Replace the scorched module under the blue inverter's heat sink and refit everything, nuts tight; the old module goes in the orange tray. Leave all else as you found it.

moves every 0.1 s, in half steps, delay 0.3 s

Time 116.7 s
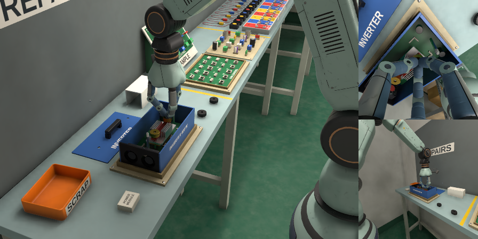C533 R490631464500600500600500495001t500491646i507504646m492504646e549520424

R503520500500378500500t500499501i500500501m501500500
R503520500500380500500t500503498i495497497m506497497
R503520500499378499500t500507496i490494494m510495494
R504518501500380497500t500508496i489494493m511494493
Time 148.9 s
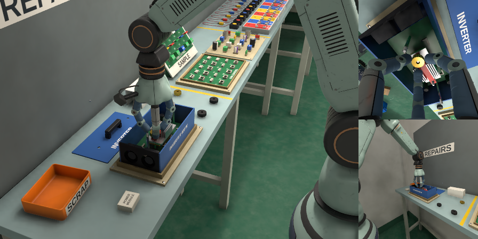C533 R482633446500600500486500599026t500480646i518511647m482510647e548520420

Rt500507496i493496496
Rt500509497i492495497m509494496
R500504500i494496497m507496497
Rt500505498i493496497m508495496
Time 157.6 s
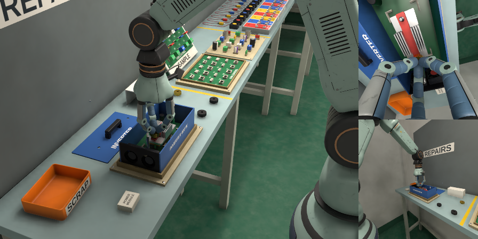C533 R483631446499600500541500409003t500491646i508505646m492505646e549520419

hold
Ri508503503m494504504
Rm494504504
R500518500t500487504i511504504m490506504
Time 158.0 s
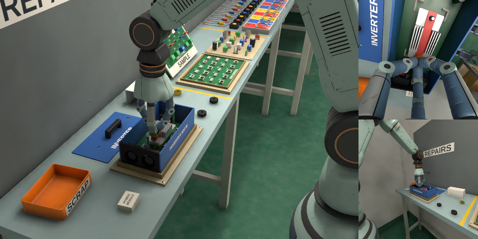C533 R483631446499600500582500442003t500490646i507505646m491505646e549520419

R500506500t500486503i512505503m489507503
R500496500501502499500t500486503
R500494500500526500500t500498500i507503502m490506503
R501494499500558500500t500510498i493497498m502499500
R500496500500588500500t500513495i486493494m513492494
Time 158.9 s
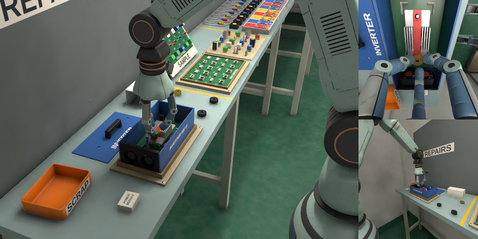C533 R483630446500600500553500415014t500486647i513507647m487510648e550519419

R500500500500618500500t500495502i503502502m497502502
R500500500500618500500t500497502i504503503m496502503
R500500500501618499500
R500500500501618499500t500500501
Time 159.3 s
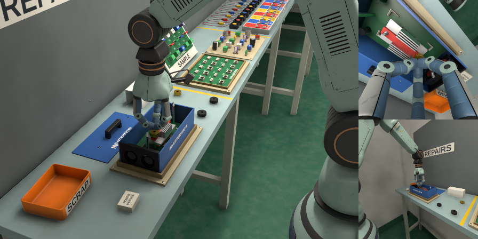C533 R482630446500600500469500405000t500492644i506502644m494503644e549519419

R500500500500618500500
R500500500500618500500
R500500500500618500500t500501500i499500500m501500500
R500500500500618500500
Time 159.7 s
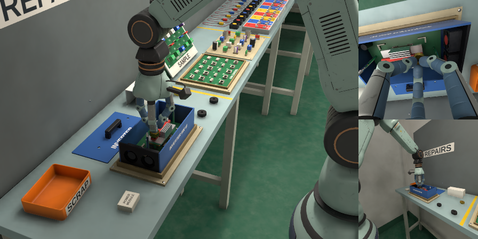C533 R482630446500600500407500464005t500489646i509505646m491505647e549519419

R500500500500618500500
R500500500501618499500
R500500500501620499500
R500500500501618501500
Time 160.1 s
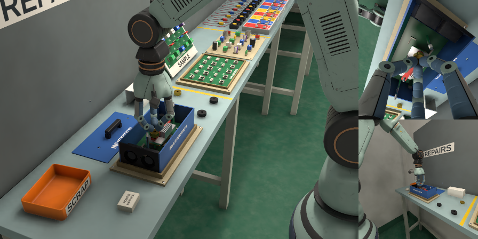C533 R482630446500600500413500550005t500490647i509505646m491505647e549519419

R500500500501618501500
R500500500500618500500
R500502500500618500500
R500502500501618499500
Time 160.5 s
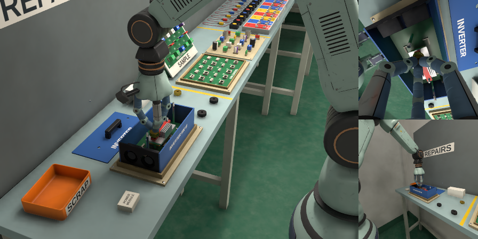C533 R482630446500600500484500599004t500490646i509505646m492505647e549519419

R500500500501618499500
R500500500500618500500
R500500500500616500500
R500508500500598500500
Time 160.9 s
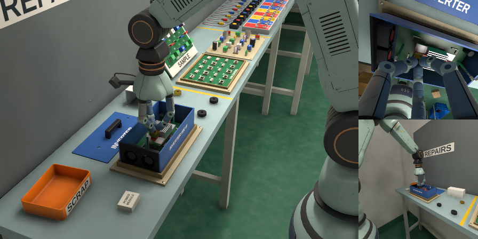C533 R482630446500600500567500575004t500490646i509505646m492505647e549520419

R500514500501570499500
R500518500501514499500
R501518499500456500500
R501520499500414500500m499500501
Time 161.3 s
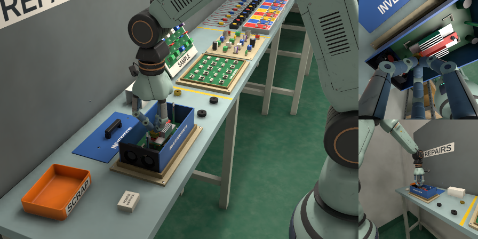C533 R482631446500600499600500502004t500490646i509505646m492505647e549520419

R501518499500390500500t500498501i501500501
R503518500499382499500
R503518500499380499500t500497502i502500502m498502502
R501518499499378499500
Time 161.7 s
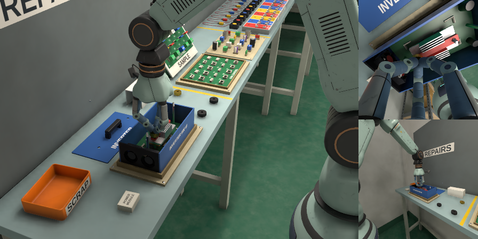C533 R482631446499600500598501522001t500492645i508505646m493504646e548520419

R503518500500378497500m497502502
R503518500500380497500t500497502m497503502
R504520498499380499500i503501502
R504520498499380499500t500496502
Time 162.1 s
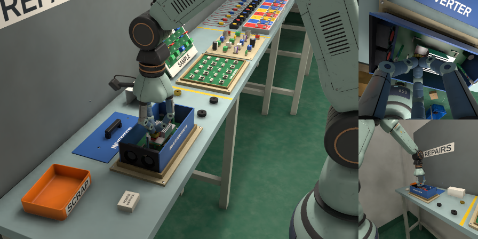C533 R482631446499600500545501589001t500491646i507505646m493504646e549520419

R504520501500378497500i504501502m496503502
R504520501500380497500t500496503
R504520501500380497500t500496503m496504503
R504520501499380499500t500495503i504501503
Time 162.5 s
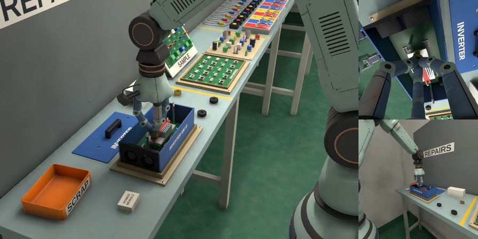C533 R482631446499600500459500591001t500491646i507505646m493504646e549520419

R503520503500378500500m495503503
R503520503501378499500t500494503
R503520503501378499500t500493503
R503520503500380497500i504500503
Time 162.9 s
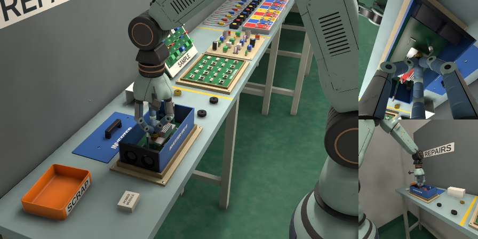C533 R482631446499600500404499526002t500492646i508505646m492505646e548520419

R503520503500378497500i505501503
R501520501499380499500t500493503m494503503
R501520501499378499500t500492503
R501520501500378500500i506501503
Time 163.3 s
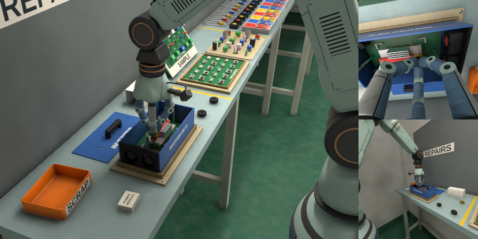C533 R482631446499600500419499441002t500492646i508505646m492505646e549520419

R501520501500380500500
R501520501500380500500i507501503
R500520503501382499500t500492504
R500520503500400497500i507502503
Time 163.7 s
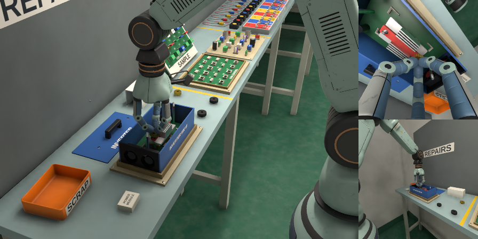C533 R482631446499600500495500400002t500491646i507505646m492505646e549520419

R501520501499420499500i508502504
R501520501499452499500m494504504
Rt500491504
hold
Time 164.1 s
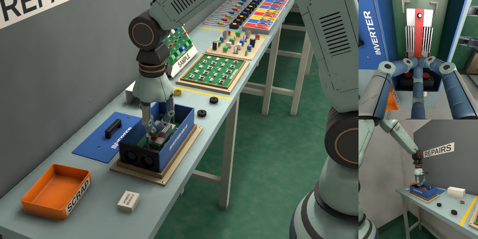C533 R482631446500600500569500428002t500491646i507505646m492505646e549520419

Ri509502503
R501518501t500487503i513504503m490507503
R501508501t500486503i513505503m489508503
R501496501500504500500t500486503i513506503m489508503
R500492500500528500500t500497501i504503501m491507503
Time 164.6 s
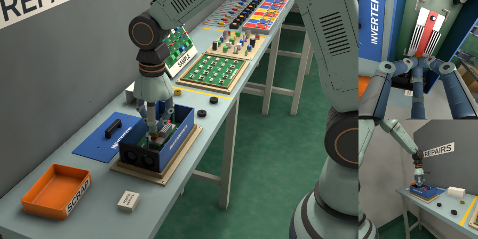C533 R482631446500600500582500443003t500491646i508504647m492504647e549520419

R500494500501558499500t500510498i492497498m502499500
R500498500501586499500t500513495i485494494m512492494
R499500499500606500500t500509498i491496498m509494498
R499500499500616500500t500509496i489495494m511492494
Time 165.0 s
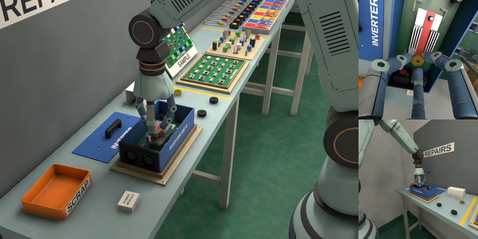C533 R483630446500600500577500436028t500477649i520509649m482511649e549519419

R500500500500620500500t500515492i483490488m517490488
R500500500501618499500t500503499i496498498m504497498
R500500500501618499500t500503499i495498498m505497498
R499500501500618500500t500498501i502501501m498501501
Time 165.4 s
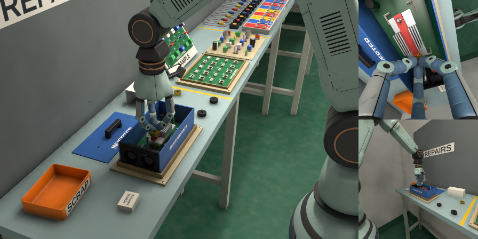C533 R482630446500600500513500401003t500490646i508504645m492505646e549519419

R499500501500620500500t500501500i499500500m501500500
R500500500500618500500t500498501i502501502m498501502
R500502500501618499500t500499501
R500500500501618499500i501501501m499501501
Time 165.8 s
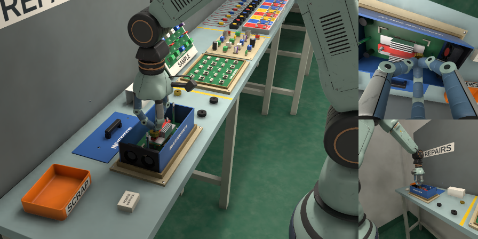C533 R482630446500600500431500428000t500492645i507504645m493504645e549519419

R500500500500618500500
R500500500501618501500
R500500500500618500500
R500500500500618500500
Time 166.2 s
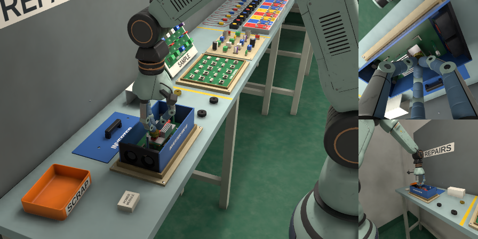C533 R482630446500600500400500508004t500490647i508505646m491505647e549519419

R500500500501618499500
R500500500501618499500
R500500500500618500500
R500500500501618501500
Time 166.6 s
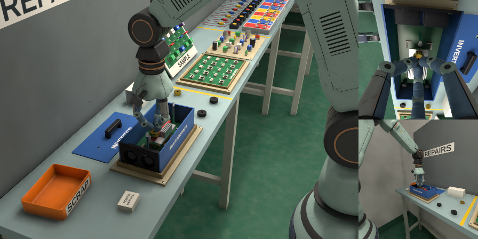C533 R482630446500600500443500582004t500490647i508505646m491505647e549519419

R500500500501618501500
R500500500500618500500
R500500500500620500500
R500502500501618499500
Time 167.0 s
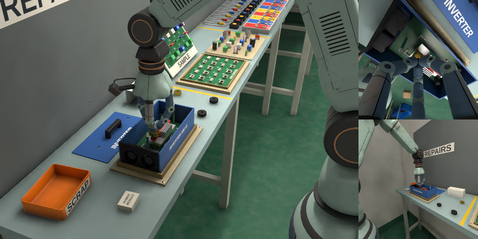C533 R482630446500600500528500596004t500490647i508505646m491505647e549519419

R501502499501614499500
R500508500500598500500
R500514500500572500500
R500518500500514500500
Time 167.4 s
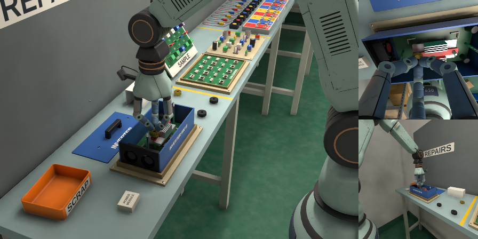C533 R482630446500600500592500539004t500490647i508505646m491505647e549519419

R500518500500454500500
R503520500500412500500i501500501
R503518500499390499500
R503518500500382497500t500498501i502500501
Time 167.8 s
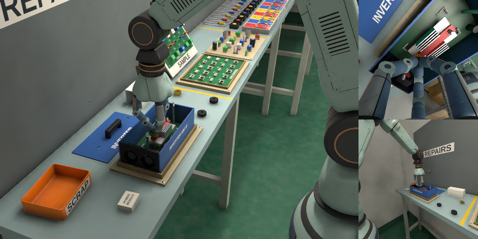C533 R482631446499600500600501492003t500491646i508505646m492505646e549520419

R501518499500380497500m498501502
R503518500499378499500t500498502i503500502
R503518500499378499500
R503518500500378497500t500497502i503500502m497502502
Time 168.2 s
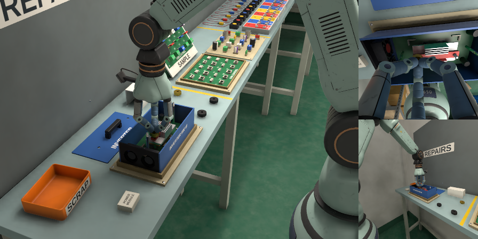C533 R482631446499600500579501561002t500491646i507505646m492504646e549520419

R503520500500378497500t500497502i504500502m497502502
R504520501499380499500
R504520501499378499500m496503502
R504520501501378499500t500496502i504500502
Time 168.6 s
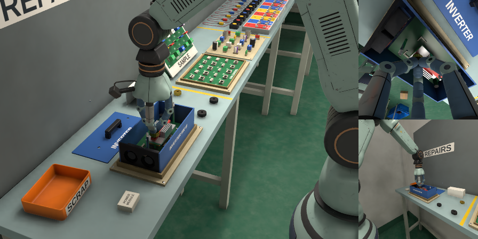C533 R482631446499600500502500600001t500491646i507505646m493504646e549520419

R504520501501378499500
R504520501500378497500m496503503
R504520501500380497500t500495503i504500503m495503503
R503520503499380499500
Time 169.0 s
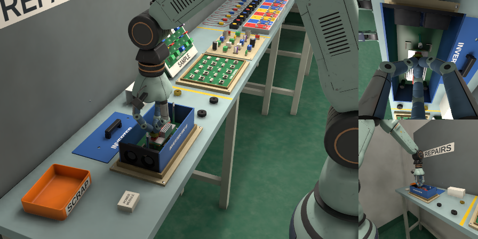C533 R482631446499600500424499565002t500491646i508505646m493504646e549520419

R503520503499380499500i505500503
R503520503501378499500t500494503
R503520503501378499500
R503520503500378500500m494503503
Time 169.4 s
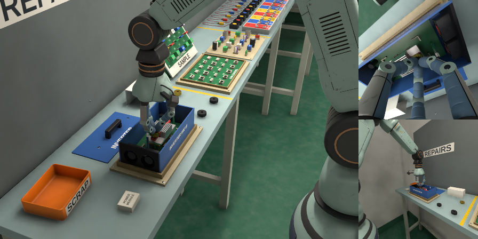C533 R482631446499600500402499482002t500491646i508505646m492505646e549520419

R503520503499380499500t500493503
R502520504501380499500i506500503
R500520503501380499500
R501520501500378500500t500492503
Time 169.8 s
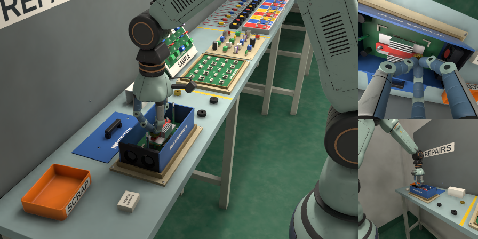C533 R482631446499600500452499412002t500492646i508505646m492505646e549520419

R500520503499382499500i507500503m494503503
R500520503499398499500
R500520503500422500500
R501520501500454500500t500492503i508500503
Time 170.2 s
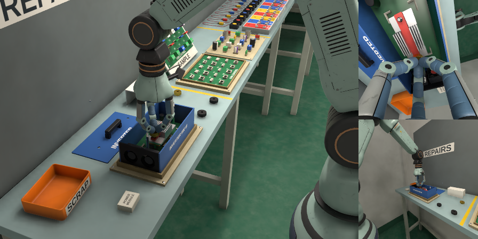C533 R482631446499600500537500407002t500491646i507505646m492505646e549520419

Rm494504503
R499520501
hold
R499518501t500488503i513503503m490507503
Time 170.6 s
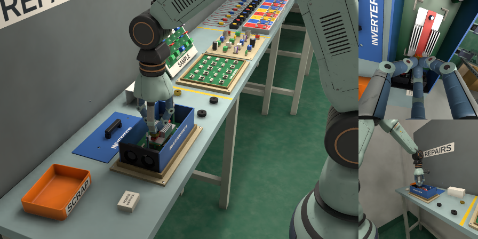C533 R483631446499600500582501442003t500490646i507505646m492504646e549520419

R499506501t500487504m489507504
R499494501501502499500t500487504i514503503m488508504
R500492500501528499500t500498501i509503502m491506503
R501494499500558500500t500510498i493499499m502499500
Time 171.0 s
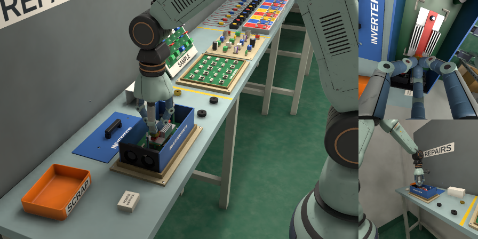C533 R483631446499600500582500443007t500488646i509505646m490505646e549520419

R500498500500586500500t500514494i485495494m514492493
R499500501500606500500t500519490i475489487m524484486
R500500500500616500500t500523486i470484478m531481477
R500500500500618500500t500519488i476487480m525485480
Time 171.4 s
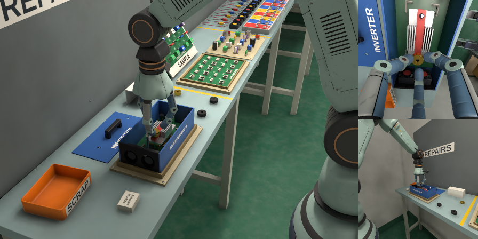C533 R483630446500600500562500421020t500484648i517507648m484511649e550519419

R500500500501618499500t500495502i503503502m496502502
R500500500501620499500t500496502i502501502m498501502
R500500500500620500500i502501501m498501501
R500500500500618500500
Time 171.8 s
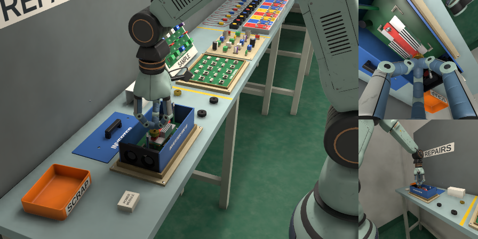C533 R483629446500600500480500402000t500493643i506502643m495503643e550519419

R500502500500618500500t500508495i489494493m510494493
R500502500500618500500t500517490i479489485m520488485
R500500500501618499500t500520487i476487480m524486480
R500500500501618499500t500513493i483491488m517491488
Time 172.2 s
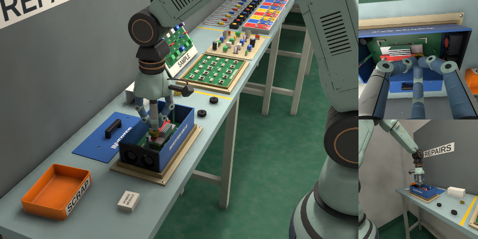C533 R483629446500600500411500454002t500490645i508503644m493504645e550519419

R500500500500618500500t500506496i491495494m509495494
R500500500500618500500t500499500i499500500m500499500
R500500500500618500500t500497501i503502501m497501501
R500500500500618500500
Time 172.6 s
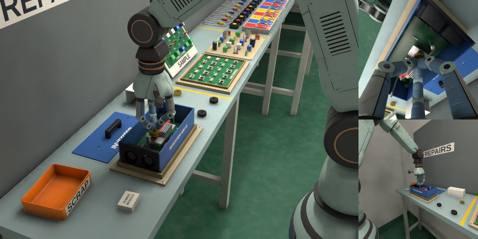C533 R482630446500600500408500540000t500492644i506502643m495502643e549519419

R500500500501618499500
R500500500501618499500t500508496i490495494m510495494
R500500500501618501500t500516490i480489485m520489485
R500500500501616501500t500520488i476487481m524487481
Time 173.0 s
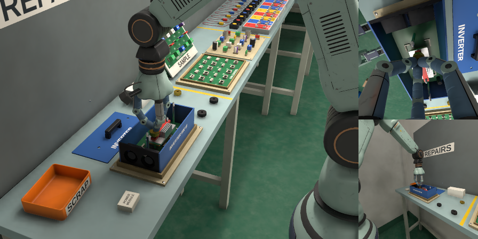C533 R483630446500600499473501596003t500489645i508503644m492503644e549519419

R500500500501618499500t500513493i484491488m516491488
R500500500501618499500t500506497i492495495m508495495
R500500500500620500500t500499500i500499500m500499500
R500502500500614500500t500496501i503502502m496502502
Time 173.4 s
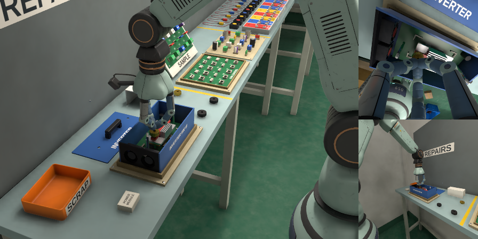C533 R483630446500600500557500582000t500493643i505502642m495502643e550519419

R500508500500598500500
R500514500501572499500m498501501
R500518500501512499500t500508496i491495494m510495494
R500516500500456500500t500517491i480489485m521489485
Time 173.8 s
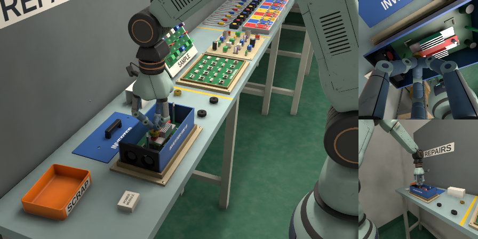C533 R483630446500600499600500509002t500489645i508503644m492503644e549519419

R503514500500414500500t500519489i476487481m524487481
R503512500500390500500
R503512497499382499500
R503512497499378499500
